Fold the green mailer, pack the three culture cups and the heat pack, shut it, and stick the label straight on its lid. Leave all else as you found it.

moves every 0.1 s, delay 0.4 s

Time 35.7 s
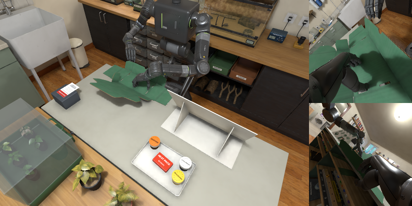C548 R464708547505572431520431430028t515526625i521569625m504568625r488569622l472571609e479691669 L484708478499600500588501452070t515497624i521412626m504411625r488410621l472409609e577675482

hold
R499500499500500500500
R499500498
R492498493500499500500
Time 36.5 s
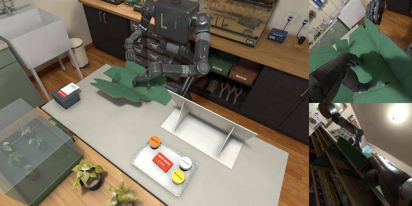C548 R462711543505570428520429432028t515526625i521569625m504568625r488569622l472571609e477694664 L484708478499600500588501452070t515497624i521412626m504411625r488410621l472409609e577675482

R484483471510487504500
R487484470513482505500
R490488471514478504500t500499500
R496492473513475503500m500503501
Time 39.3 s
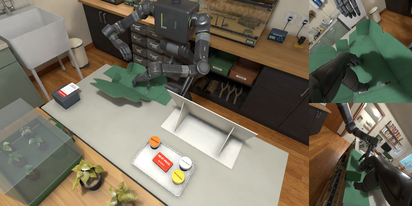C548 R453684532528589464563455437045t515517625i521578626m504577625r487577622l472579609e430677638 L484708478499600500588501452070t516497624i521412626m504412625r488410621l472409609e577674482

R484538519482508490500
R488541517483506493500
R491544515484506495500
R493546513486506498500e533520491
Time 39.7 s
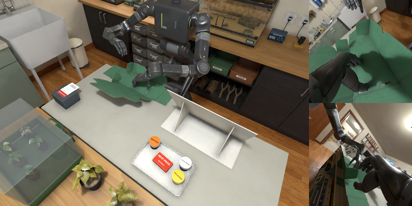C548 R445688543536568437544428447045t515517625i521577625m504577625r487577622l472579609e450689652 L484708478499600500588501452070t515497624i521412626m504412625r488410621l472409609e577674482

R494548511488505500500
R495547509489505502500
R497544505489505502500
R498538499490505502500
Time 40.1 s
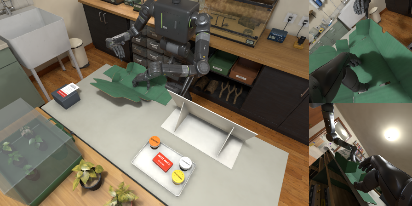C548 R441703550535548420533413462045t515517625i521577625m504577625r487577622l472579609e467700650 L484708478499600500588501452070t515497624i521412626m504412625r488410621l472409609e577674482

R499532494491504502500
R499523492494503501500
hold
hold
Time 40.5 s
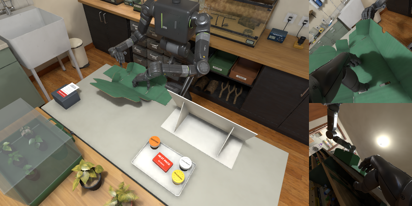C548 R439718553529537412533409473045t515517625i521577625m504577625r487577622l472579609e472704645 L484708478499600500588501452070t515497624i521412626m504412625r488410621l472409609e577674482

R499500499
hold
R498500497500500500500
R493501489
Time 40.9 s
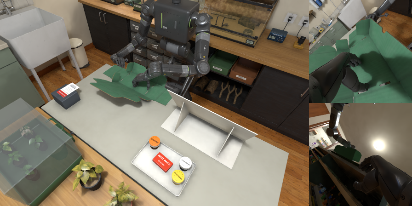C548 R439727551524529407533408480045t515517625i521577625m504577625r487577622l472579609e474707637 L484708478499600500588501452070t515497624i521412626m504412625r488410621l472409609e577674482

R488501480
R488501478e486500484
R492499482
R499492488
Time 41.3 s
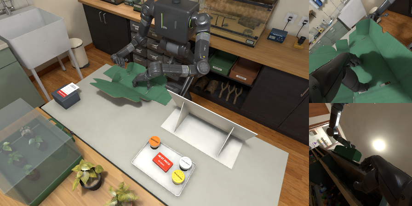C548 R438727551524529407533408480045t515517625i521577625m504577625r487577622l472579609e473707636 L484708478499600500588501452070t515497624i521412626m504412625r488410621l472409609e577674482

R504484491501500501500
R508475492502499501500
R508468493503498501500t500502500i500498500m500498500r500498500l500498500
R505463494508494503500t501505500m500499500
